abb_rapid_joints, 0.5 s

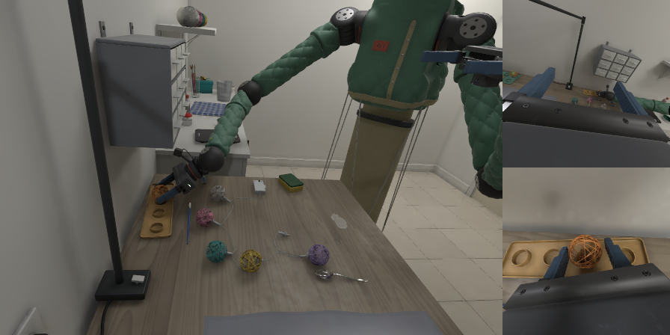R joints 47 31 -62 65 -3 -60 -100, 1021 -379 37, 69 -46 -56, -50 -86 9, 65. L joints 26 27 2 118 -108 60 -18, 803 265 540, 70 -71 -7, -71 -70 5, 110. Torso joints 812. Camera 1479 322 557, -72 -53 -44, -62 78 10
T_ROB_R: MoveAbsJ [46.5,30.6,-61.9,64.9,-2.6,-60.0,-100.1], vmax, fine, tool0;
T_ROB_R: g_MoveTo 65.5;
T_ROB_L: MoveAbsJ [25.9,26.6,2.3,117.7,-108.0,60.1,-18.5], vmax, fine, tool0;
T_ROB_L: g_MoveTo 110.0;
Set_torso [812.1];

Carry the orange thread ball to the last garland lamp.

T_ROB_R: MoveAbsJ [46.6,30.6,-61.9,64.9,-2.6,-60.0,-100.1], vmax, fine, tool0;
T_ROB_R: g_MoveTo 51.5;
